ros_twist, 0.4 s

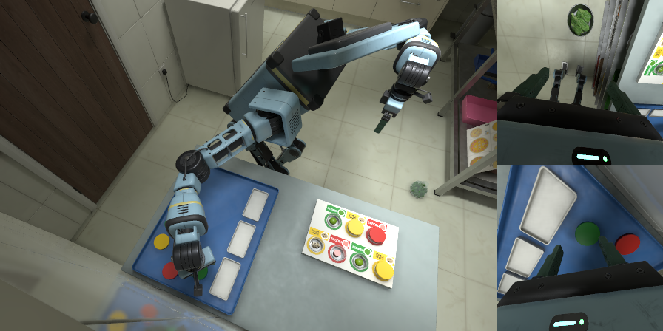R 122 -796 72, 0 1 -100, -52 -86 -1, 68. L 431 -23 254, 0 0 -100, 0 -100 0, 110. Base. Camera 338 -831 1009, -27 43 -86, 85 52 0

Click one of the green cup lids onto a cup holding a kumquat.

right_twist: {linear: {x: -0.020, y: -0.021, z: -0.061}, angular: {x: 0.00, y: 0.00, z: 0.00}}
right_gripper: {position: 0.068}
left_twist: {linear: {x: 0.000, y: 0.000, z: 0.000}, angular: {x: 0.00, y: 0.00, z: 0.00}}
left_gripper: {position: 0.110}
cmd_vel: {linear: {x: 0.000, y: 0.000}, angular: {z: 0.000}}
